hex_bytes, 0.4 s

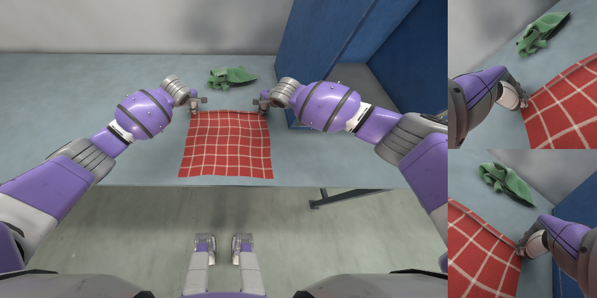R 166 507 458, 0 100 1, 0 -1 100, 0, tips 15 39 125, 22 50 125, 4 46 125, -12 47 121. L -128 507 465, 0 100 1, 0 1 -100, 0, tips 13 -37 125, 21 -49 125, 4 -50 126, -12 -47 122. Base. Head 0 62. Camera 1322, 0 88 47, 100 0 0

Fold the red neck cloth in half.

8007C46D3800800800FFF8008008008008008008008008008008008007F683F6DF800800800FFF800800800800800800800800800800800800800800800800800
